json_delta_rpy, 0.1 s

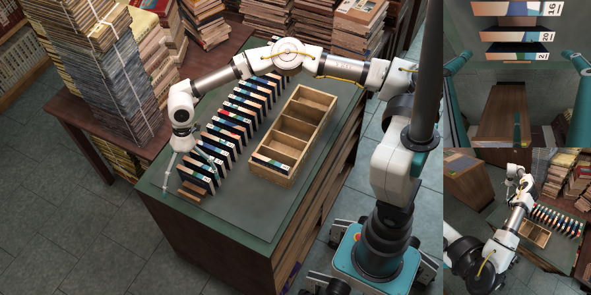R 655 227 139, 0 30 -95, -87 48 15, 175, tips 0 -110 191, 95 55 191, -95 55 192. Base. Camera -18 717 1397, 40 -42 -81, -84 -52 -15

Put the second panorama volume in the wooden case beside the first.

{"arm": {"position": {"x": -0.3, "y": -0.3, "z": -5.9}, "thumb": {"thumb_x": 0.0, "thumb_y": 2.2, "thumb_z": 1.4}, "index": {"index_x": -2.1, "index_y": -0.9, "index_z": 2.1}, "middle": {"middle_x": 3.5, "middle_y": -1.8, "middle_z": 2.8}}}
